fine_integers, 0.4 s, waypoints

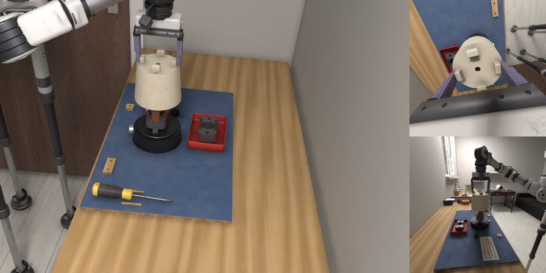R 654 16 281, 0 0 -100, -94 -33 0, 95. Base. Camera 1123 -900 827, -26 75 -61, 92 38 8
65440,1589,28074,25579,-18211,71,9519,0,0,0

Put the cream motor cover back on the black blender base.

65443,1573,21528,25573,-18223,57,8523,-4,-25,-1
